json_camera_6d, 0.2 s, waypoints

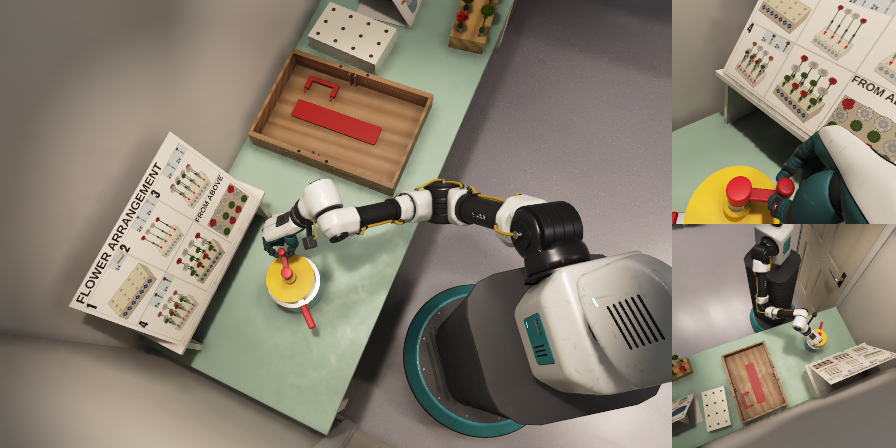R -133 73 1256, 1 62 78, -100 -4 5, 5, tips 15 33 124, 16 61 125, 7 45 65, -10 43 58, -21 41 52. Base. Camera 1436, -10 -29 -95
{"arm": {"position": [-0.133, 0.073, 1.256], "rotation": [-0.061, 0.783, -0.619, -0.998, -0.040, 0.047], "gripper": 0.005, "thumb": [0.015, 0.033, 0.124], "index": [0.016, 0.061, 0.125], "middle": [0.007, 0.045, 0.065], "ring": [-0.010, 0.043, 0.058], "little": [-0.021, 0.041, 0.052]}, "base": [0.000, 0.000, 0.000]}

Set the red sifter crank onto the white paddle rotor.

{"arm": {"position": [-0.135, 0.075, 1.256], "rotation": [-0.069, 0.761, -0.645, -0.997, -0.024, 0.078], "gripper": 0.000, "thumb": [0.015, 0.039, 0.123], "index": [0.017, 0.055, 0.123], "middle": [0.007, 0.045, 0.065], "ring": [-0.010, 0.042, 0.058], "little": [-0.021, 0.040, 0.052]}, "base": [0.000, 0.000, 0.000]}
